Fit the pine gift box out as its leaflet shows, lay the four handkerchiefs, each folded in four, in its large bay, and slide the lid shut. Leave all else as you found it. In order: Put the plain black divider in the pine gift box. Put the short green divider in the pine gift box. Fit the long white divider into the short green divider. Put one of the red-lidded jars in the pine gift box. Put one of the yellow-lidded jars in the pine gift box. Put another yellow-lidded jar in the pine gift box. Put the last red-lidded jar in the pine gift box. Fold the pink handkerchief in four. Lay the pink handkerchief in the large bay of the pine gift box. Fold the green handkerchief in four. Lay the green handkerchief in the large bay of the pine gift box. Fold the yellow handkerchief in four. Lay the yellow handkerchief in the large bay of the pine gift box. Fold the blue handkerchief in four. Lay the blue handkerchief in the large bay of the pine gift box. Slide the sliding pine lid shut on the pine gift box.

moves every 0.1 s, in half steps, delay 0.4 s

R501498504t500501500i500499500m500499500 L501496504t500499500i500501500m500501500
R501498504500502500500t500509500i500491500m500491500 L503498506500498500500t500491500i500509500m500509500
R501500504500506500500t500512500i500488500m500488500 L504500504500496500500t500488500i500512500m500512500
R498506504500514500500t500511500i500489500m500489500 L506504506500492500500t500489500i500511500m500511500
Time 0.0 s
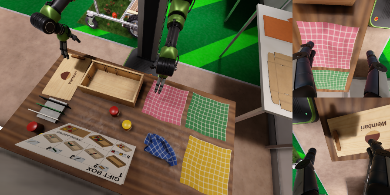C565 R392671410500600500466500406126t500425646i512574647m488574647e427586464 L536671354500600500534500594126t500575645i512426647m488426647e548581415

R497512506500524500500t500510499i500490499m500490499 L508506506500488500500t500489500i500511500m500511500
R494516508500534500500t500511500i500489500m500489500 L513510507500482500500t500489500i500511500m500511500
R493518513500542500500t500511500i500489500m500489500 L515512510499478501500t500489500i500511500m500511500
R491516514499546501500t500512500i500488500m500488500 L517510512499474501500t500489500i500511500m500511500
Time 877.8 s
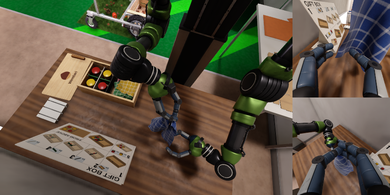C565 R532608280545557431416500445000t500497644i512501645m488503646e520601387 L539659264404526513513500599040t500529646i512472647m488472647e611595307

L501498501
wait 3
L503498503t500494500i500506500m500505500
L507496504
L510496504t500494500m500505500
L510496504t500494500i500506500m500505500
Lt500494500i500506500m500505500
Lt500494500i500506500m500505500
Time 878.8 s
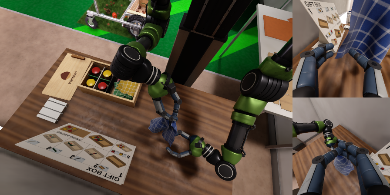C565 R532608280545557431416500445000t500497644i512501645m488503646e520601386 L540659263404526513513500599035t500526646i512475647m488474647e611595307

Lt500494500i500506500m500505500
Lt500494500i500506500m500505500
Lt500494500i500506500m500506500
Lt500494500i500506500m500506500
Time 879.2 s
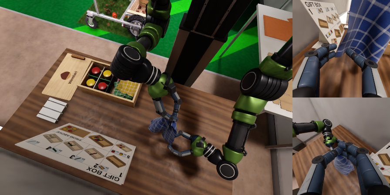C565 R532608280545557431416500445000t500497644i512501645m488503646e520601387 L541659264404526513513500599021t500519646i512482647m488480647e612596308

Lt500494500i500506500m500506500
Lt500494500i500506500m500506500
Lt500494500i500506500m500506500
Lt500494499i500506499m500506499
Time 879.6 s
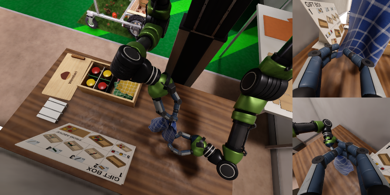C565 R532608280545557431416500445000t500497644i512501645m488503646e520601386 L541659264404526513513500599008t500512646i512488647m488486647e612596308

Li500507499m500506499
Lt500497499m500507499
Lm500507499
Lt500492497i500507497m500506498
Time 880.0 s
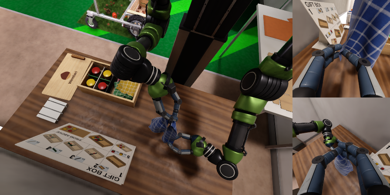C565 R532608280545557431416500445000t500497644i512501645m488503646e520601386 L541659264404526513513500599000t500506647i512494648m488492647e612596308

Lt500482492i500513494m500512494
Lt500474486i500520490m500518490
Lt500473483i500522488m500520488
Lt500474484m500520489
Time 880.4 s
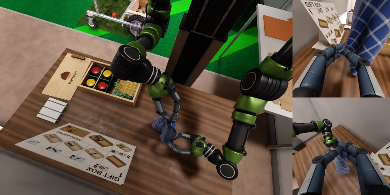C565 R532608280545557431416500445000t500497644i512501645m488503646e520601386 L541659264404526513513500599000t500508647i512495648m488494648e612596308

hold
Li500520489
hold
hold
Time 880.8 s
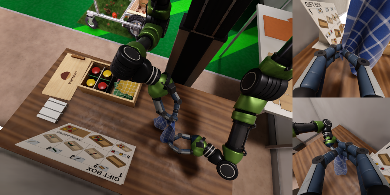C565 R532608280545557431416500445000t500497644i512501645m488503646e520601386 L541659264404526513513500599000t500504646i512497648m488494647e612596308

hold
hold
hold
hold
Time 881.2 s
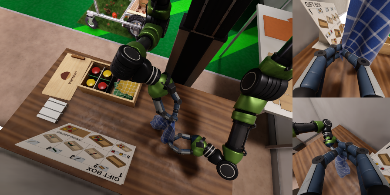C565 R532608280545557431416500445000t500497644i512501645m488503646e520601386 L541659264404526513513500599000t500504646i512497647m488494647e612596308

hold
hold
hold
hold
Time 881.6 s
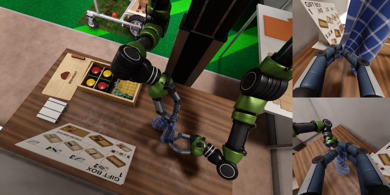C565 R532608280545557431416500445000t500497644i512501645m488503646e520601386 L541659264404526513513500599000t500504646i512497647m488494647e612596308

hold
hold
hold
hold
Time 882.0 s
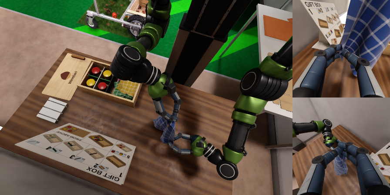C565 R532608280545557431416500445000t500497644i512501645m488503646e520601386 L541659264404526513513500599000t500504646i512497647m488494647e612596308

hold
hold
hold
hold
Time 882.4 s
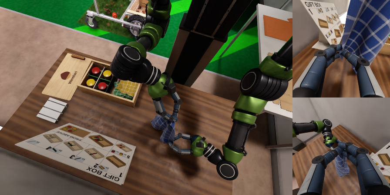C565 R532608280545557431416500445000t500497644i512501645m488503646e520601386 L541659264404526513513500599000t500504646i512497647m488494647e612596308

hold
hold
hold
hold
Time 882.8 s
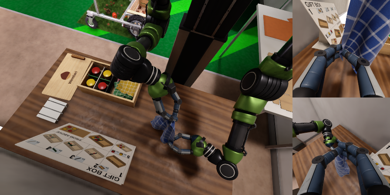C565 R532608280545557431416500445000t500497644i512501645m488503646e520601386 L541659264404526513513500599000t500504646i512497647m488494647e612596308

hold
hold
hold
hold
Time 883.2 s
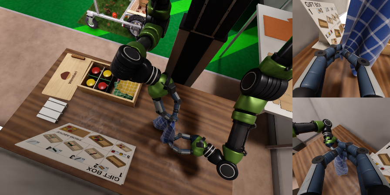C565 R532608280545557431416500445000t500497644i512501645m488503646e520601386 L541659264404526513513500599000t500504646i512497647m488494647e612596308

hold
hold
hold
hold
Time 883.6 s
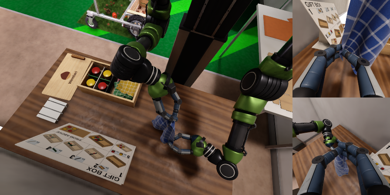C565 R532608280545557431416500445000t500497644i512501645m488503646e520601386 L541659264404526513513500599000t500504646i512497647m488494647e612596308

hold
hold
hold
hold
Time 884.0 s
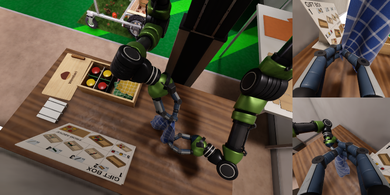C565 R532608280545557431416500445000t500497644i512501645m488503646e520601386 L541659264404526513513500599000t500504646i512497647m488494647e612596308

hold
hold
hold
hold
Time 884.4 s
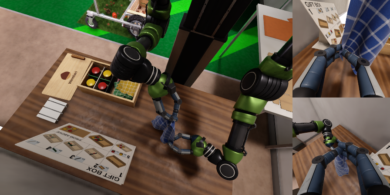C565 R532608280545557431416500445000t500497644i512501645m488503646e520601386 L541659264404526513513500599000t500504646i512497647m488494647e612596308

B498501500
B491501500
B478500500
B465499500
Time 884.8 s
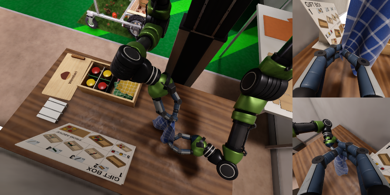C565 R532608280545557431416500445000t500497644i512501645m488503646e520601386 L541659264404526513513500599000t500504646i512497647m488494647e612596308

B454500500
B445500500
B439500500
B436500500
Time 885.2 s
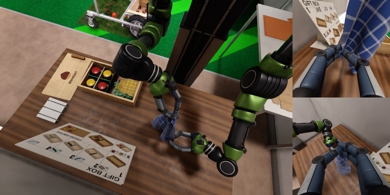C565 R533609284545558432416500445000t500497644i512501645m488503646e522601391 L543659268404526513513499599000t500504646i512497647m488494647e614596312

R499500496 B437500500
B439500500
B445500500
B452500500
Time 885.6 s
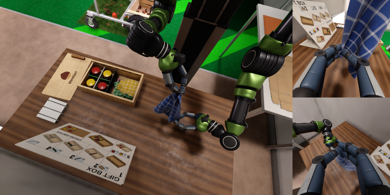C565 R542608309545557431416500445000t500497644i512501645m488503646e530601412 L552658293404525513513500599000t500504646i512497647m488494647e621596334

B463500500
B474500500
B487500500
hold
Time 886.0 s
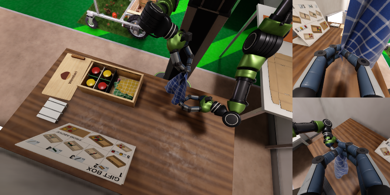C565 R551608333545557431416500445000t500497644i512501645m488503646e538601436 L560658316404525513513500599000t500504646i512497647m488494647e630596358

hold
hold
L501500501
hold
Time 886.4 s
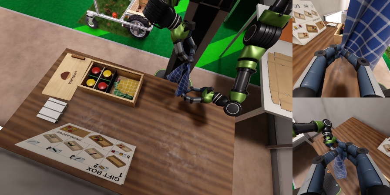C565 R554608343545557431416500445000t500497644i512501645m488503646e542601447 L564658326404525513513500599000t500504646i512497647m488494647e634596369

hold
hold
hold
hold
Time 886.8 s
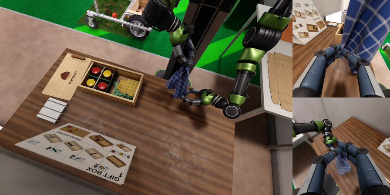C565 R553609340545557432416500445000t500497644i512501645m488503646e542601447 L563659324404526513513500599000t500504646i512497647m488494647e634596369

L500500500
hold
hold
hold
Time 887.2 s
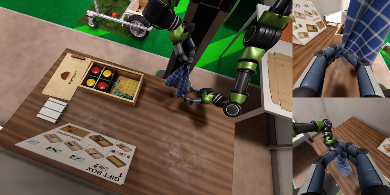C565 R554608341545557431416500445000t500497644i512501645m488503646e542601447 L564659325404526513513500599000t500504646i512497647m488494647e634596369

hold
hold
hold
hold
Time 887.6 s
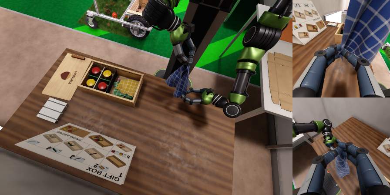C565 R554608341545557431416500445000t500497644i512501645m488503646e542601447 L563659325404526513513500599000t500504646i512497647m488494647e634596369

hold
hold
hold
hold
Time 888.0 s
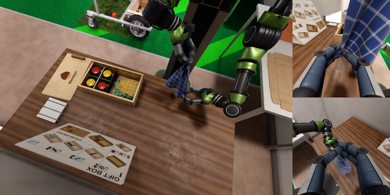C565 R554608341545557431416500445000t500497644i512501645m488503646e542601447 L563659325404526513513500599000t500504646i512497647m488494647e634596369

R500500503501502499500 L501498501499500499500
R497500503504502499500 L503496500497498497500
R494502506507506496500 L504494499493496496500
R491502505510508496500 L507490496490494493500
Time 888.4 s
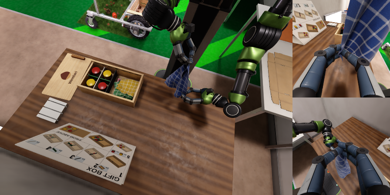C565 R554608341545557431416500445000t500497644i512501645m488503646e542601447 L563659325404526513513500599000t500504646i512497647m488494647e634596369

R487504507514512495500 L510486496486490491500
R484506507517514495500 L511484495485488490500
R483506505519516493500 L513482493483488488500
R483506505520516492500 L512482492482488487500
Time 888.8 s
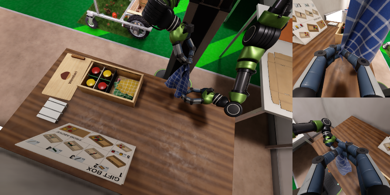C565 R553609341544559432415503447000t500497644i512501645m488503646e542601447 L564658324404528511512502599000t500504646i512497647m488494647e635597371

R483506505520516492500 L512482492482488487500
R483508505520516492500 L512482492482488487500
R484508504519518493500 L513482493483488488500
R484508504519518493500 L513482493483488488500
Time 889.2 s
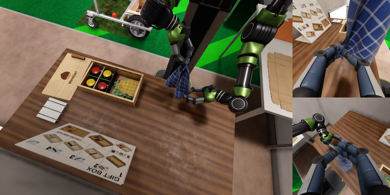C565 R551610342541564435412510454000t500497644i512501645m488503646e543601447 L566656323406534503506510599000t500504646i512497647m488494647e637599379

R484508504519516493500 L513482496483488488500
R483508502520516492500 L511482497482488487500
R483508502519516493500 L510482496483490485500
R483508500517518495500 L510482496483488485500
